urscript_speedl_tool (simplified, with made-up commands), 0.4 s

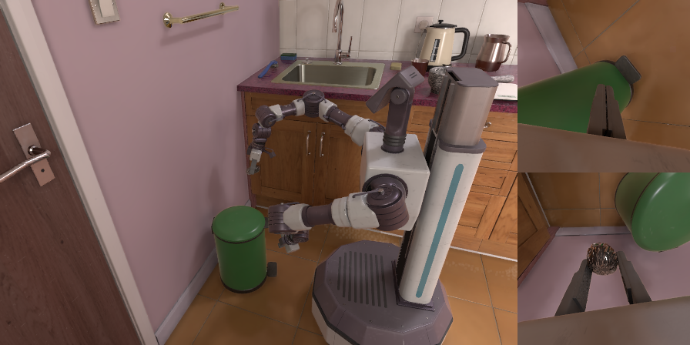R -71 828 1367, -24 97 4, -14 1 -99, 41. L 49 1128 1144, -38 80 46, 28 58 -77, 0. Camera 1340, -2 52 85, 100 5 0

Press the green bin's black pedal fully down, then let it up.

right: speedl(in_tool([0.024, 0.001, 0.094, 0.00, 0.00, 0.00]), a=5)
right: rq_move(175)
left: speedl(in_tool([0.016, 0.056, 0.077, 0.00, 0.00, 0.00]), a=5)
left: rq_move(255)
